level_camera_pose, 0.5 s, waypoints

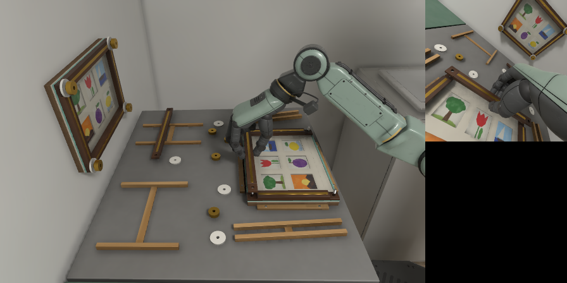R 74 471 614, -2 100 2, -100 -2 5, 17, tips 19 38 149, 31 74 150, 8 74 150, -14 52 68. Base. Camera 1306, -2 58 81, 100 4 0
R519618403498600502400498505017t500500500i500500500m500500500r500500500 B500500500

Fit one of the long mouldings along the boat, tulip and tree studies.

R519619403498600502400498505002t501516495i499492497m500492497
